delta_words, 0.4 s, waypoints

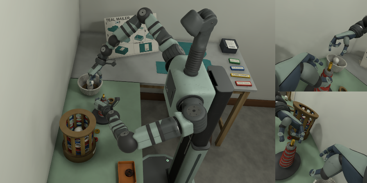R -121 1168 1217, 14 97 -22, -83 -1 -56, 31, tips 13 9 105, 12 69 105, 5 37 62, -8 34 55. L -69 1196 1109, 15 46 87, 98 2 -19, 27, tips 13 -12 104, 13 -66 106, 5 -37 62, -8 -34 55. Base. Camera 1368, 8 70 71, 99 -11 0

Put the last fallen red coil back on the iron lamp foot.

R right 0 tipaway 0 open 1t499501500i500499500m500500499r500500500 L right 23 up 15 near 56 tipnear 9 ccw 5 tipleft 1 open 1t500500500i500500500m500500499r500500500 B500500500
